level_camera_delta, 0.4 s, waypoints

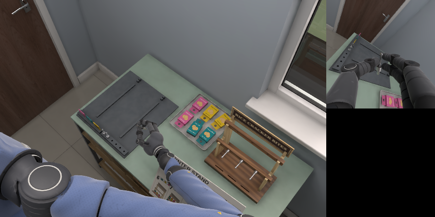R -164 1356 748, -49 32 81, 55 -60 57, 4, tips 0 -13 177, 15 13 177, -15 14 178. Base. Camera 1620, -4 85 53, 100 4 0

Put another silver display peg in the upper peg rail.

R621429469497476454496t500507497i500496499m500494498 B500500500
